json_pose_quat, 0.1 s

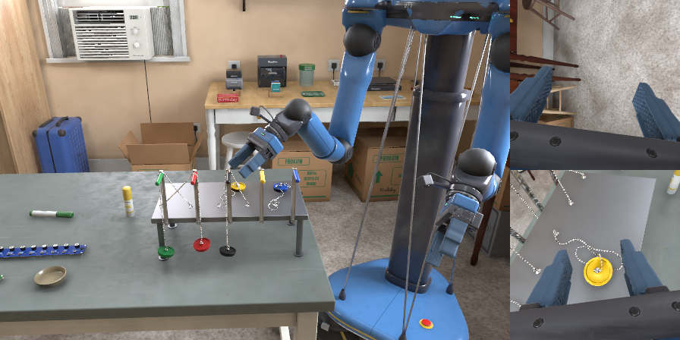R 611 -288 198, 74 -33 -58, -41 -91 0, 57. L 591 240 138, 77 0 -64, -61 -34 -72, 94. Camera 1375 388 636, -71 -58 -40, -63 78 0
{"right": {"position": [0.611, -0.288, 0.198], "rotation": [0.096, 0.870, -0.185, 0.446], "gripper": 0.057}, "left": {"position": [0.591, 0.240, 0.138], "rotation": [0.242, -0.741, 0.522, -0.346], "gripper": 0.094}}

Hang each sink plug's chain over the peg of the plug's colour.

{"left": {"position": [0.591, 0.239, 0.138]}}
